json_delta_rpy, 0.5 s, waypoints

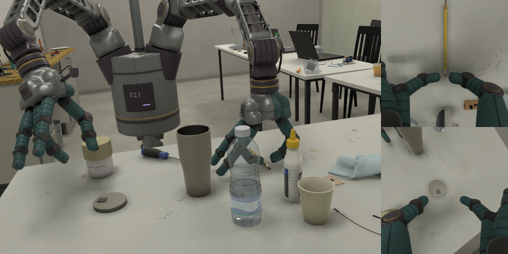R 1010 -12 176, 27 41 -87, 94 -29 15, 97, tips 0 -65 232, 37 164 207, 0 61 234, -37 164 207. L 843 524 21, -1 0 -100, -23 97 0, 22, tips 0 27 208, 37 -164 206, 0 -24 211, -37 -161 210. Camera 1927 374 511, -95 -7 -31, -5 99 -9

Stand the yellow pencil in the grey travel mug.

{"right": {"position": {"x": -0.6, "y": -18.3, "z": 19.2}, "rotation": {"roll": 0.2, "pitch": 0.8, "yaw": 0.1}, "grip": 0.45, "thumb": {"thumb_x": 0.0, "thumb_y": 3.5, "thumb_z": -0.4}, "index": {"index_x": 0.0, "index_y": 0.6, "index_z": 0.0}, "middle": {"middle_x": 0.0, "middle_y": -2.7, "middle_z": 0.0}, "ring": {"ring_x": 0.0, "ring_y": 0.1, "ring_z": -0.1}}, "left": {"position": {"x": 1.2, "y": 0.6, "z": -5.2}, "rotation": {"roll": 0.3, "pitch": -0.5, "yaw": 0.1}, "thumb": {"thumb_x": 0.0, "thumb_y": -0.3, "thumb_z": -0.2}, "index": {"index_x": 0.0, "index_y": 0.4, "index_z": -0.3}, "middle": {"middle_x": 0.0, "middle_y": -0.1, "middle_z": -0.3}, "ring": {"ring_x": 0.0, "ring_y": -3.6, "ring_z": -3.5}}}
